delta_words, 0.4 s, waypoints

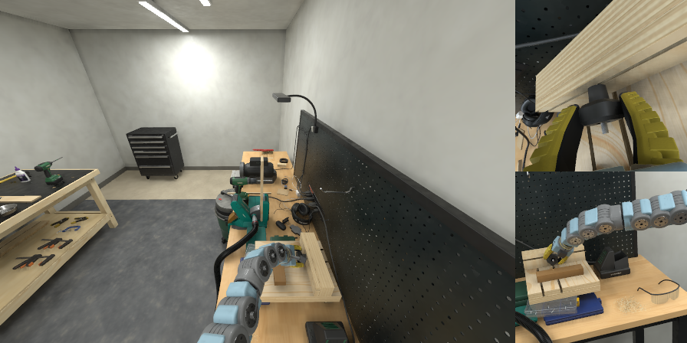R 201 750 530, 64 66 40, 1 51 -86, 48. Base. Camera 1812, 0 48 88, 100 0 0

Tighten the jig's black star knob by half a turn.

R right 1 up 1 tipaway 10 cw 1 close 18 B500500500
